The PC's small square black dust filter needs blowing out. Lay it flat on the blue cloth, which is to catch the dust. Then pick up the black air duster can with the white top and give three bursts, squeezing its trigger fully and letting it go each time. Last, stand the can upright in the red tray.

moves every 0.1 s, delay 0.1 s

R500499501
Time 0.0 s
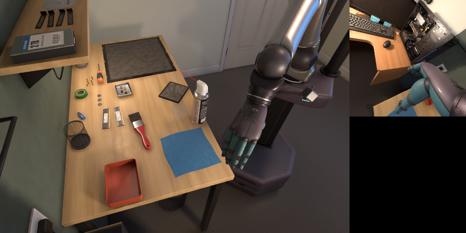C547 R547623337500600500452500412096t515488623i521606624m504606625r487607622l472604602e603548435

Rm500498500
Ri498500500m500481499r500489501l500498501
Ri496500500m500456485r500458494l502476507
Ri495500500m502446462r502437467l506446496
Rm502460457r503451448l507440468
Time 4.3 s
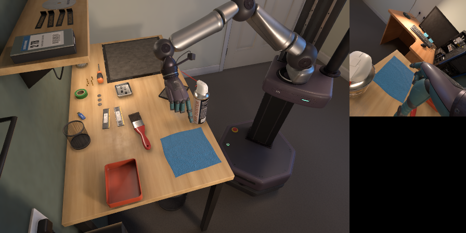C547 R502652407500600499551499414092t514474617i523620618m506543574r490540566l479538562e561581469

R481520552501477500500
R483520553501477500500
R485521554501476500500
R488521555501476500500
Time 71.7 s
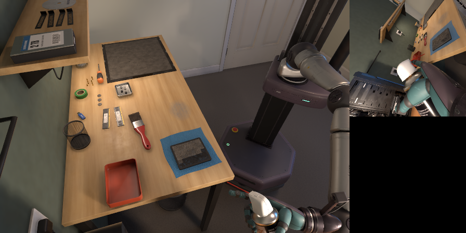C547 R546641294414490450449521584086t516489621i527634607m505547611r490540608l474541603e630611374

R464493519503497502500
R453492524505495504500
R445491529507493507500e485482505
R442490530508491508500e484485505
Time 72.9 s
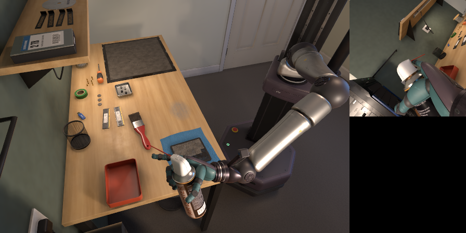C547 R492633319436486425427482566087t516489621i527634607m505547611r490540608l475541603e611608378

R440494530510490509500e453527513
R440494530509490509500e448528519
R441497530509491509500e444529526
R442499530507493507500t494501500i501506496
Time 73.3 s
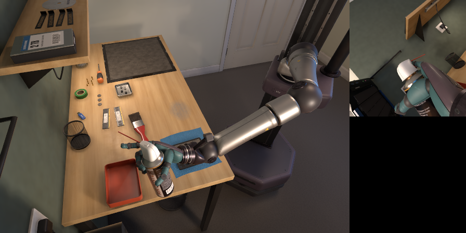C547 R471631329447488416423466554083t518489621i526628612m505547611r490540608l474541603e593617384

R444503528505495505500t492501500
R449506526i501506495
R461510520
R475511514
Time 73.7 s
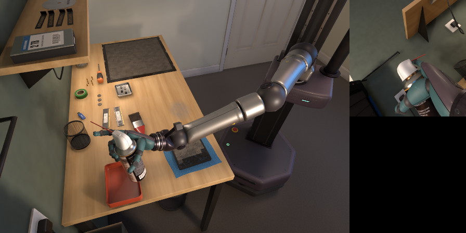C547 R451633339452490413422459548087t515489621i527634607m505547611r490540608l475541603e575627397

R489508507
hold
hold
hold
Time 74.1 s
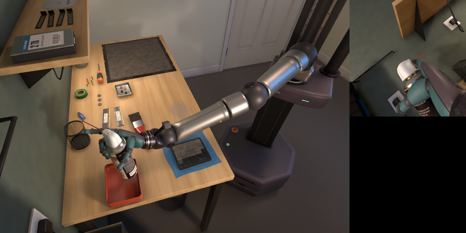C547 R446636341452490413422459547087t515489621i527635606m505547611r490540608l475541603e571631402

hold
hold
hold
R502498499501500500500
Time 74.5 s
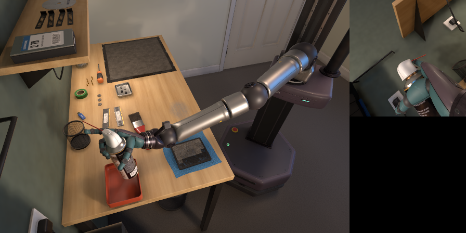C547 R446636341452490413422459547089t514487620i527635606m505547611r490539608l475540603e571631402

hold
hold
hold
hold
Ri497493506
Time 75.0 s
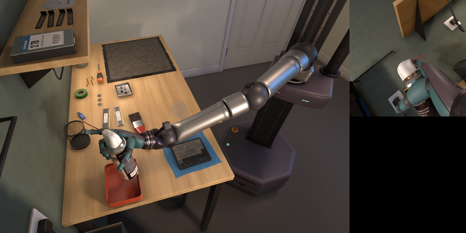C547 R446636341452490413422458547088t514488621i527635606m505547611r490539608l475540603e571631401

hold
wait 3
Ri500501499
hold
hold
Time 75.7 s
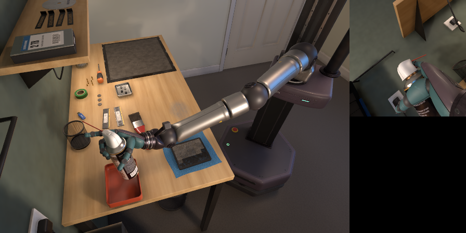C547 R446636341452490413422458547084t514488621i524628612m505547611r490539608l475540603e571631401

hold
R502497501i500503498
Ri500506495
Ri500506495
Ri500504497e501503499
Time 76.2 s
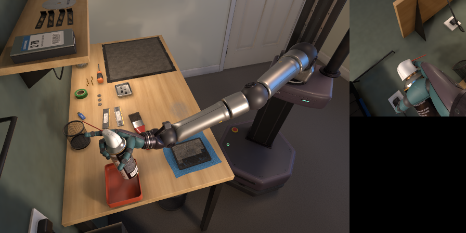C547 R447636341452490413422458547085t515488621i524630610m505547611r490539608l475540603e571631401

Ri500499501
Ri500496503e499503499
Re499502499
hold
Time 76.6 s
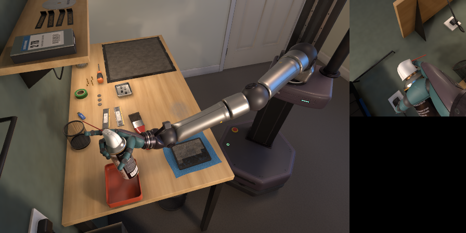C547 R447636341452490413422458547084t515488621i524629611m505547611r490539608l475540603e572632401

Re501505498
hold
hold
Re497498501
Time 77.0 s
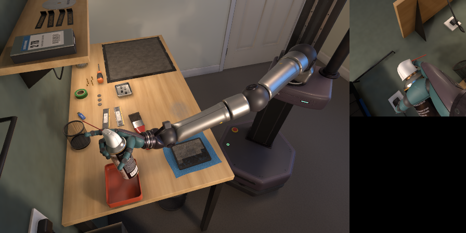C547 R447636341452490413422458547084t515488621i524628612m505547611r490539608l475540603e572633400

Re499501500
R501497501e497498501
Re498500500
hold
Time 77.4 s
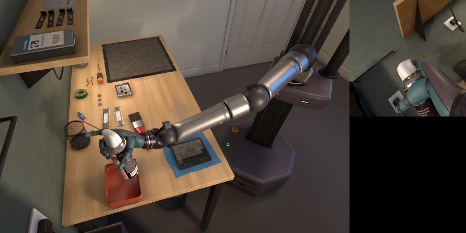C547 R447636341452490413422458547084t515488621i524628612m505547611r490539608l475540603e572632400

Re499501499
Re502507497
hold
hold
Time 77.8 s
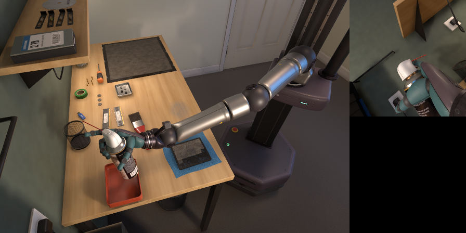C547 R446636341452490413422458547084t515488621i524628612m505547611r490539608l475540603e573634400

Re497497501
Re498500500
hold
Re499502499
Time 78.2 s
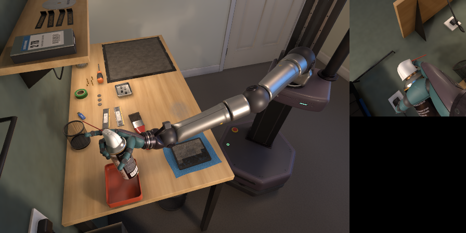C547 R446636341452490413422458547084t515488621i524628612m505547611r490539608l475540603e573634400

hold
hold
hold
Re500501500
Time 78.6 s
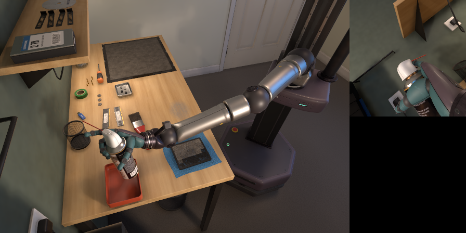C547 R447636341452490413422458547084t515488621i524628612m505547611r490539608l475540603e573634399

hold
hold
Re498501500
Re500506500
Re500506500
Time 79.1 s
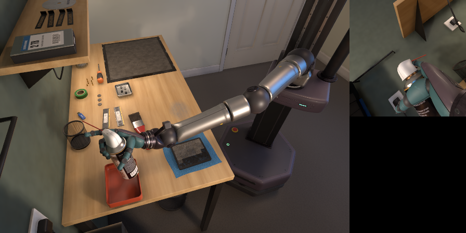C547 R447636341452490413422458547084t515488621i524628612m505547611r490539608l475540603e573634399

Re500505500
hold
hold
Re496495502
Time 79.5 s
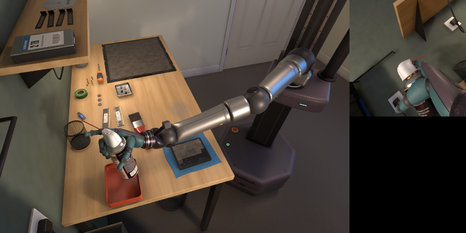C547 R446636341452490413422458547084t515488621i524628612m505547611r490539608l475540603e573635399

hold
hold
hold
hold
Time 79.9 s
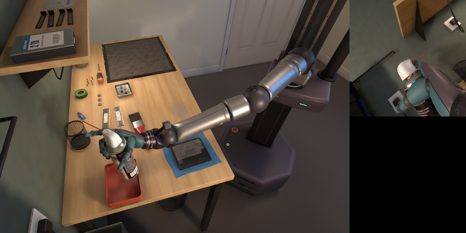C547 R447636341452490413422458547084t515488621i524628612m505547611r490539608l475540603e572633400

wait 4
R501498501501501502500
R500499501501501504500
R499499501502502506500
R499499502502502507500
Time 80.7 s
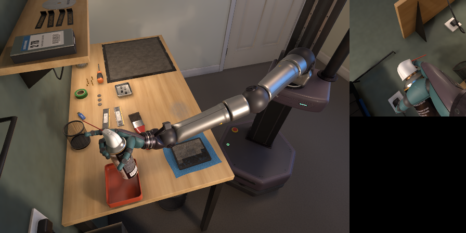C547 R446636341452489413424456548084t515488621i524628612m505547611r490539608l475540603e571635401

R499499502502503507500
R499500502501502506500
hold
hold
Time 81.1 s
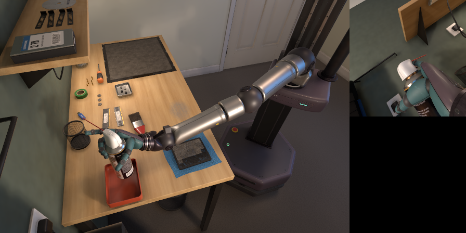C547 R445636341450487414429449549084t515488621i524628612m505547611r490539608l475540603e567639406

hold
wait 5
R502499501
R502500501
R502501501
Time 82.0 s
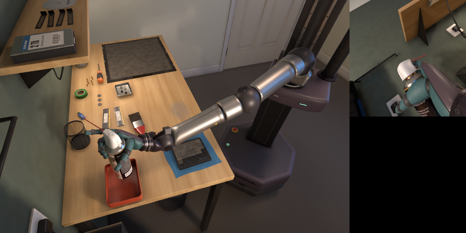C547 R445637341450486414430449549084t515488621i524628612m505547611r490539608l475540603e567640406

R501502500e499506502
R501502501
R501503501e499507501
R502502501e499504500
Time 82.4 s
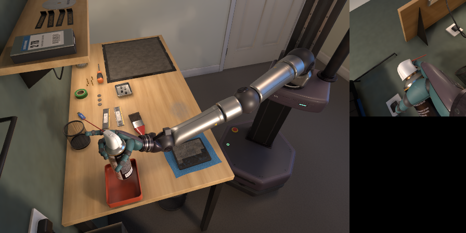C547 R445638341450487414430449549084t515488621i524628612m505547611r490539608l475540603e567641406

R502503500e499505500
R502503501e499505500
R501504501e499507501
R502503501
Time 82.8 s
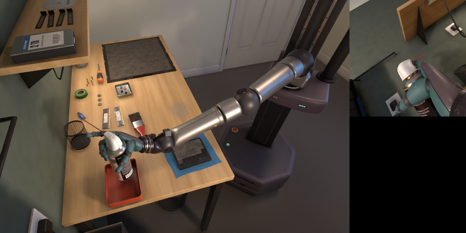C547 R445640341450486414430449549084t515488621i524628612m505547611r490539608l475540603e567643406

R501505501e500507500
R502503500e499506499
R501505500e499508501
R501504501e499507501
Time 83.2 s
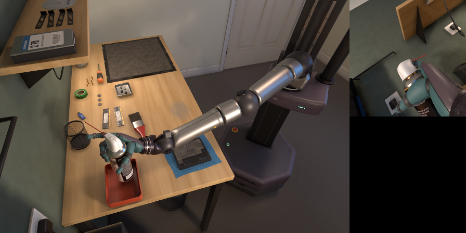C547 R445642341450486414430449549084t515488621i524628612m505547611r490539608l475540603e567645406

R501504501e499507501
R502503501e500506500
R502505501e499506500
R502505500e499507500
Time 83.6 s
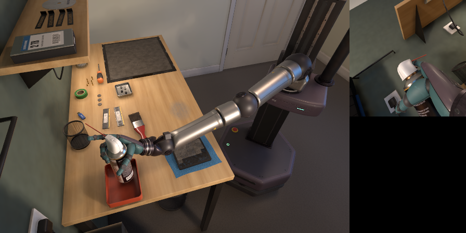C547 R445644341450486414430449549084t515488621i524628612m505547611r490539608l475540603e567647406

R501505501e499507501
R501503501e500507500
R502502501e499504500
R502503500e499505500
